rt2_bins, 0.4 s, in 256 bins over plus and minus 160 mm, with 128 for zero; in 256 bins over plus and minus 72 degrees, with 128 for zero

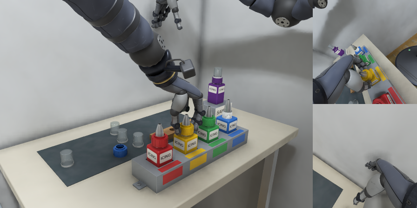R 680 -190 314, 0 0 -100, 100 0 0, 96, tips 15 -12 123, 21 106 124, 4 106 125, -13 107 122, -28 104 102. L 393 38 101, 0 0 -100, 13 99 0, 35, tips 15 -21 124, 24 -71 126, 6 -72 125, -10 -40 66, -21 -39 60. Camera 21 504 374, 67 -66 -34, -70 -72 0

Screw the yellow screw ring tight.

0 128 128 128 128 128 128 0 128 128 128 128 128 128 128 128 128 128 128 128 128 128 128 128 128 128 128 128 113 209 128 123 127 127 132 127 128 132 128 128 128 128 128 128 127
